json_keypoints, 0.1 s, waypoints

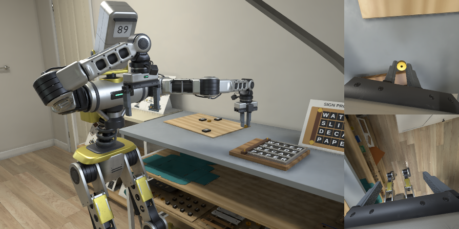R 386 -120 307, 0 0 -100, 0 -100 0, 110. L 349 590 84, 0 0 -100, 42 91 0, 24. Base. Camera 1120 -726 519, -68 69 -24, 72 70 -4
{"right": {"points": [385.4, -119.9, 426.9, 385.6, -54.8, 307.0, 385.4, -184.8, 306.9]}, "left": {"points": [349.3, 590.3, 204.2, 358.1, 610.3, 84.1, 339.4, 570.0, 84.3]}, "base": [0.0, 0.0, 0.000]}

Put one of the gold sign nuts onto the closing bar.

{"right": {"points": [385.6, -120.7, 426.7, 385.7, -55.6, 306.7, 385.5, -185.6, 306.7]}, "left": {"points": [478.2, 576.5, 197.1, 472.6, 593.2, 77.1, 484.0, 559.1, 77.2]}, "base": [0.1, 0.0, 0.000]}
